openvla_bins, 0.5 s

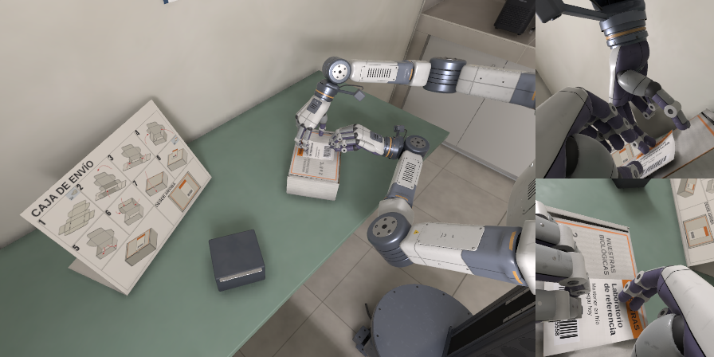R 143 -125 1004, 5 62 79, -72 57 -40, 68, tips 16 5 124, 24 89 126, 6 88 125, -9 40 66, -22 39 59. L 212 -106 966, -80 27 53, 56 65 52, 20, tips 15 -29 124, 21 -64 125, 4 -65 126, -12 -65 121, -28 -67 109. Base. Camera 764, 0 -66 -75

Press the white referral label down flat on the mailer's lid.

128 128 128 128 128 128 195 128 128 128 128 128 128 128 129 128 128 128 128 128 128 128 126 128 129 128 128 128 53 128 128 128 128 128 128 128 128 128 128 128 128 128 128 128 128 128 128
